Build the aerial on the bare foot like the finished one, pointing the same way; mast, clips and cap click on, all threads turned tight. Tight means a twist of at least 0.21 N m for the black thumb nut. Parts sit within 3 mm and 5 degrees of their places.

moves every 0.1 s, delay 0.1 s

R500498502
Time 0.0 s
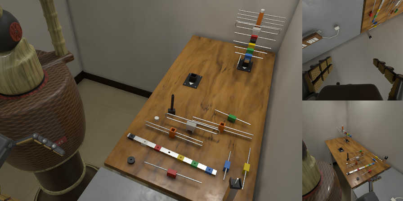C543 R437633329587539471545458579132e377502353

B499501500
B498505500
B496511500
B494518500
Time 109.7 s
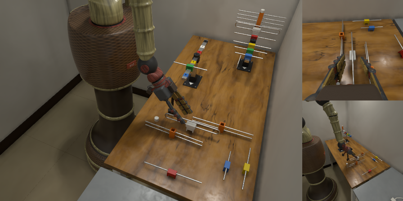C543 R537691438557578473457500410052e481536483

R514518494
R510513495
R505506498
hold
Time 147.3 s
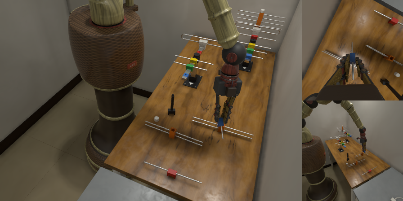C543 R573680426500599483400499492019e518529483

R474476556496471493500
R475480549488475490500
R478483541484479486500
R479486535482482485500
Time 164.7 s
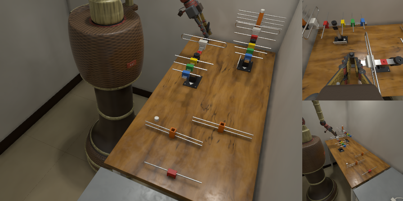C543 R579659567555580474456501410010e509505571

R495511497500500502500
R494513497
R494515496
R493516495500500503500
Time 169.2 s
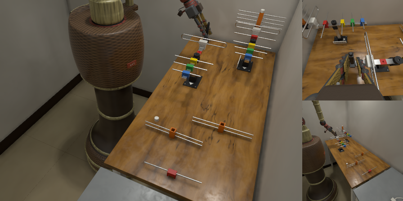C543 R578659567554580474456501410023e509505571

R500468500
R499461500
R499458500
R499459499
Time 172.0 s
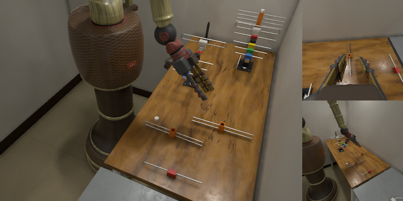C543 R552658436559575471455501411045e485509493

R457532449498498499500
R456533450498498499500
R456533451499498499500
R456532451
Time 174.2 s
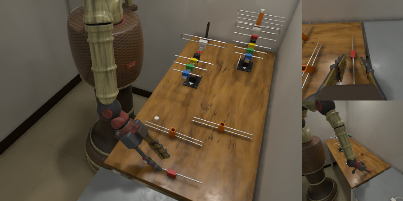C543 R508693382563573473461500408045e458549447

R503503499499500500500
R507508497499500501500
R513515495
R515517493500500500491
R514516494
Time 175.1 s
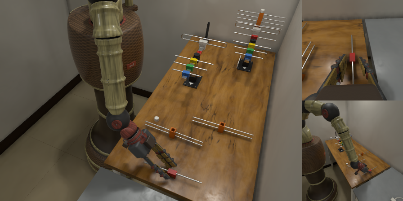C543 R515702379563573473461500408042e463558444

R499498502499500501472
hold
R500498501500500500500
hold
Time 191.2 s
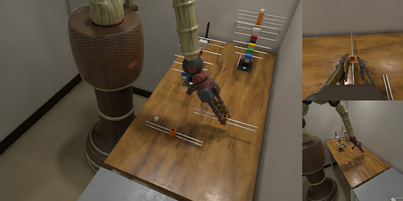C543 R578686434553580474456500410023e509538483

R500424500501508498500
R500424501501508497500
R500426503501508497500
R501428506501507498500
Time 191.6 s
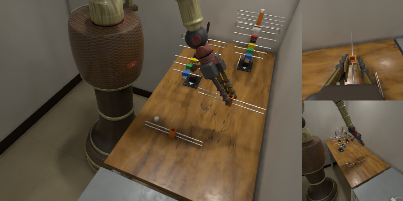C543 R578661434553579470448502415023e501516492

R503434516501506498500
R506441527501505498500
R509453542502504499500
R511465553503502500500
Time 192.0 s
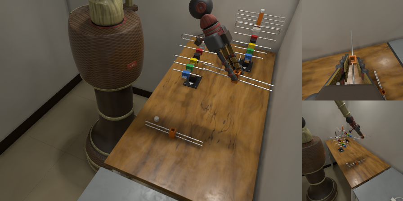C543 R580635440553578466441505419023e492498505

R513479562503501502500
R515489568503499503500
R515494574503499503500
R514496576503499503500
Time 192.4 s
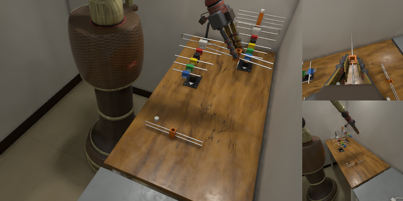C543 R585624466550581468439506421023e483498523

R511498575502499502500e495506526
R509499575502498502500
R505500576501497502500
R501498576501497502500
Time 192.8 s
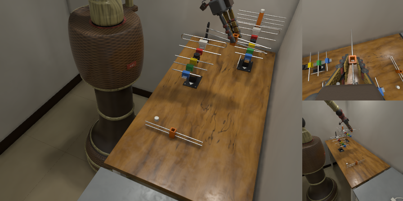C543 R590624496547583469440505420023e477502535

R495499576500496501500
R492500575499495500500
R488501575499494500500
R485502574499494500500
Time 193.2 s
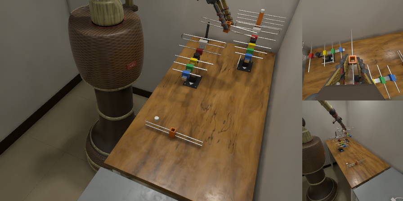C543 R588624526548582470444503417023e471504543

R482502574499493500500
R481503572499492500500
R482506566499492500500
R485509556499492500500e504502512
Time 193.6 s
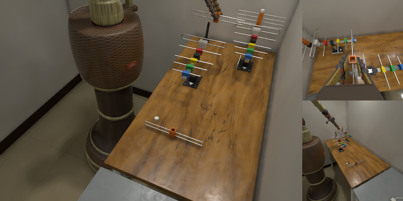C543 R582625551551581472450501413023e465507548

R490514537e510501511
R494514520501497500500
R496511506
R497503502
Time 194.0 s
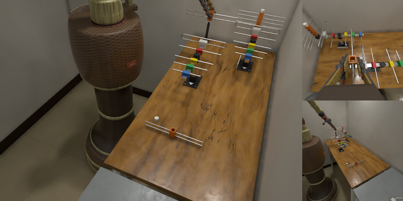C543 R578631568553581475457500410023e467508552

hold
hold
hold
hold
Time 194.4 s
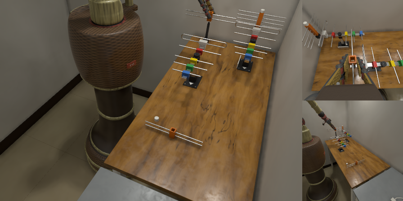C543 R578631568553581475457501410023e466509552

R499501499499501500500
R498504498
R498506499
R498505500
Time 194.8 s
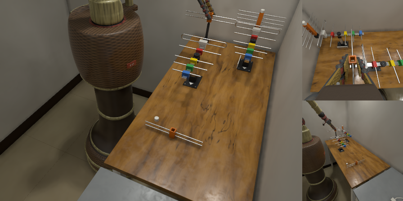C543 R578633567553581474456500410023e467510553

R498506500
R498506500
R498506500
R498506500
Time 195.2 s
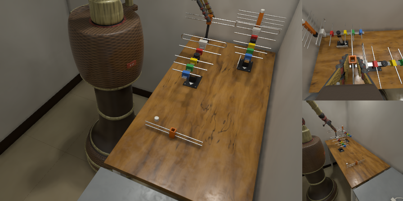C543 R578636567553581474456500410023e468511553

R498511500
R499516500
R498523500
R498528500
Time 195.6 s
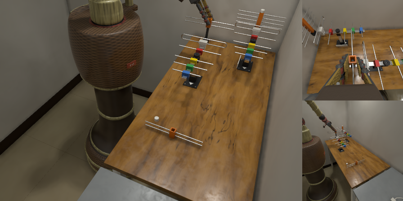C543 R578641567553581474456499410023e470514554

R498530500
R498529500
R498525500
R498519500
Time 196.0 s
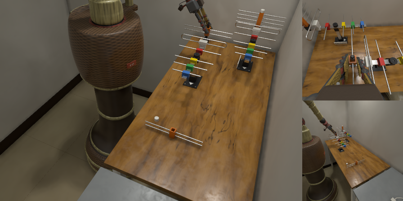C543 R578652567553581474456499410023e475521556

R498509500
R498502500
hold
hold
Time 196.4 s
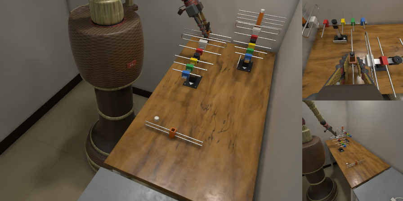C543 R578658567553581474456500410023e478523557

R499498500500500501513
hold
hold
hold
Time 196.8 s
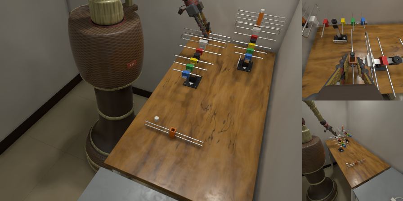C543 R578658567552581474456499410023e479523558

hold
hold
hold
hold
R498490500
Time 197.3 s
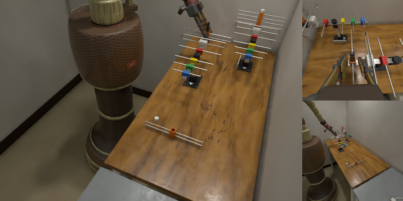C543 R578658567552581474456499410036e479523558

R498480500
R499466500
R499458500
R499452500
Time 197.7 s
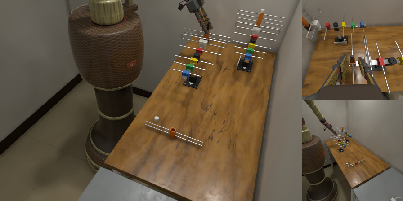C543 R578649567552581474457500410036e476518556

R499452498
R499459490
R500469480500501500514
R499484464500503501500
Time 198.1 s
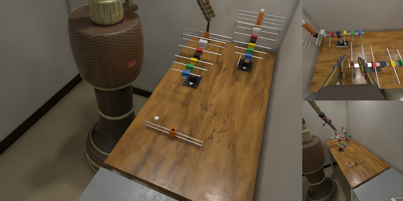C543 R578632565552581475457500410036e470507553

R500494451500504501500
R500501438500504501500
R500503431500504501500
R499503428
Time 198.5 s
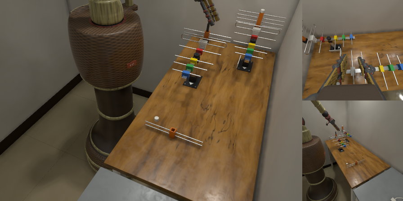C543 R579630548550582473453500412037e468504548

R498503428500503501500
R495505428500502501500
R492509428500501501500
R486514431500500501500
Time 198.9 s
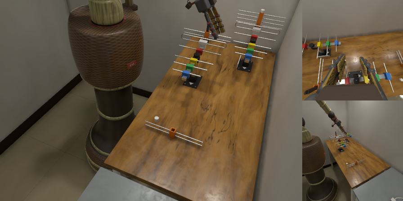C543 R579633516548583473450500413050e471502542

R481517433500500501500
R475522437500499501500
R471525439500498501500
R467529443500498502500
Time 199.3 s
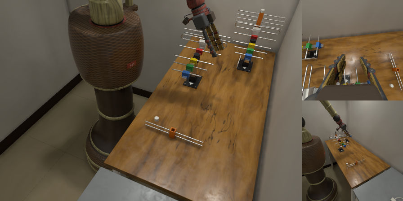C543 R572641489547585475452501412050e476502533

R464531445500498502500
R461534448500498502500
R459536451
R457537454500498501500
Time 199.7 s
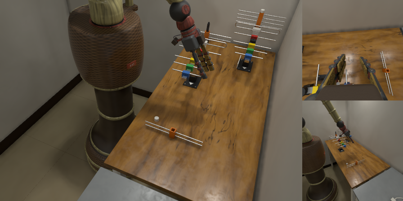C543 R558655467546586477455500411050e479507520

R455537457500498501500
R453539459500499502500
R453540460
R453540461499500502500
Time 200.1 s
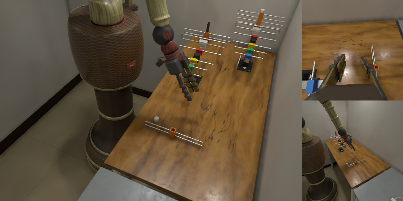C543 R541670449545587479457501410050e478517505

R454539462
R457536465500502501500
R462532470
R472522478500502501500
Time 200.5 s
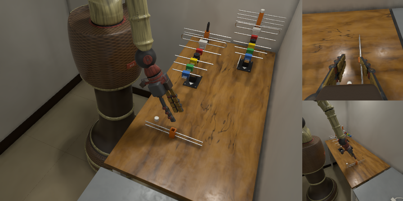C543 R526684436544587479457500410050e474529490

R482514487
R492506494499501501500
R497502500499501501500
hold
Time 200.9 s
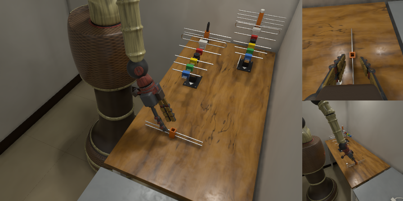C543 R517691428543588479455500411050e471535483

hold
R500498500
R501501499
R504507498
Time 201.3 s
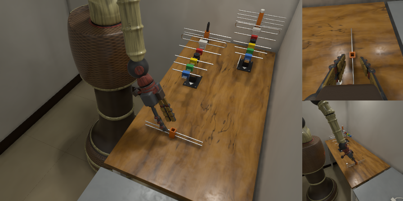C543 R517691428542588478455500411050e471535484

R508514498
R511520496499500501500
R511520496499500500491
R509517497
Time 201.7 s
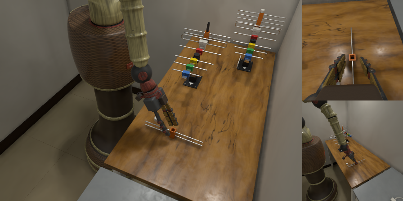C543 R521698427542588478455499411050e473540482

R505510499
hold
R500499500
hold
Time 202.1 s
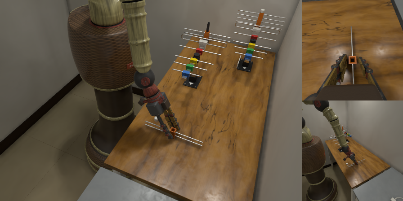C543 R523702426542588478455499411041e475546481

R499499501500500500475
hold
hold
hold
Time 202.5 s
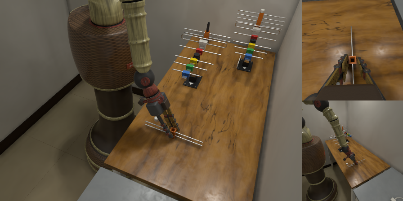C543 R523702426542588478455499411027e475546480

hold
hold
hold
R500498501500500500490
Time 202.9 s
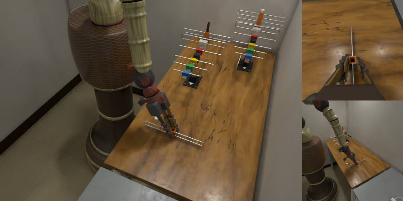C543 R523702426542588478455499411023e475546480

hold
hold
hold
hold
hold
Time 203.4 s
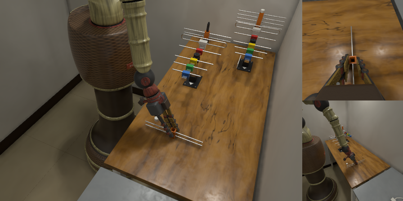C543 R523702426542588478455499411023e475546480

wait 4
R500489501e499495505
R500479501
R500461501500502500500
R499448502500505500500
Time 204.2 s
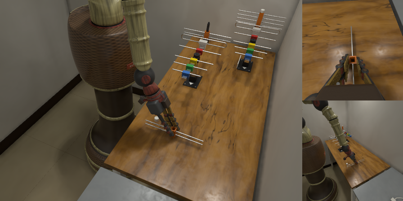C543 R523699426542588477454499411023e474543483

R500434500500507500500
R499428501500509500500
R500424500501510500500
R500425500501510500500
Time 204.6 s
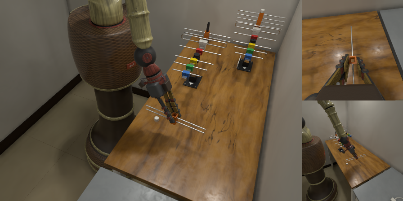C543 R523675426540588473447499415023e473523490

R501426502501510500500
R502430507501510500500
R506436516501508501500
R510444527501506501500
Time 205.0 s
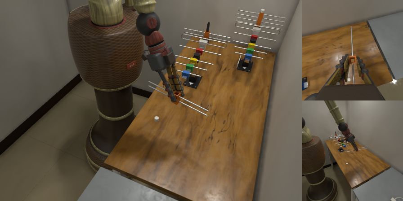C543 R523646427536588468435499424023e471497498

R515457539
R519468550
R523482559
R525491565500499499500
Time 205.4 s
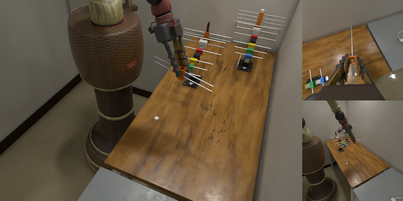C543 R529628441533588467431499428023e470480511

R526498568500497499500
R526498570501496499500
R527499570502496500500e504498523
R528500569502495500500e508497519
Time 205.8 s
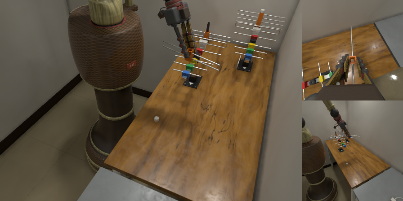C543 R539625468535588467433498426023e467479527

R528502569501494500500e509498518
R527501570501494499500
R527499570501493499500
R526498570502493499500
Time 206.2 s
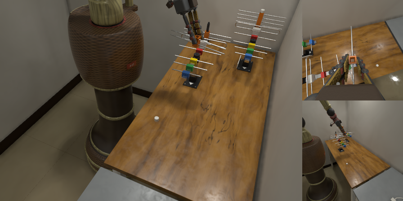C543 R550626495536588469437498422023e469479536

R527499570502493500500
R527500570502493500500
R528500570501492500500
R528499570501492499500e524504521
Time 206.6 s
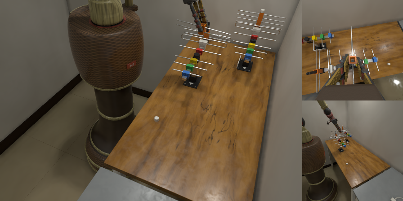C543 R561626523539588473444499417023e473479543

R527499571501493499500e526504524
R526499570501493500500e527506525
R524503563501494500500e526509524
R521506554502494500500
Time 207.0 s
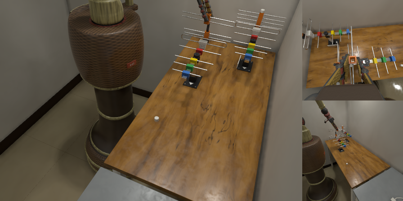C543 R572626551541588476452499412023e482481552

R514511537
R507512520501498499500
R501509507
hold
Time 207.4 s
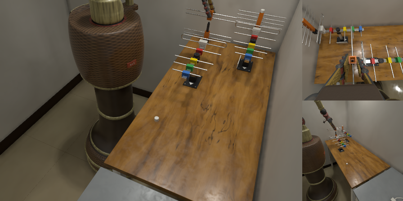C543 R578630567542588479457499410023e489485559

hold
hold
hold
hold
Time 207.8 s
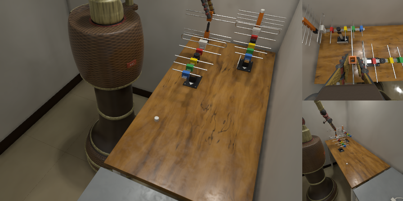C543 R578631567543588480457500410023e490486560

hold
R498499499
R497499499
hold
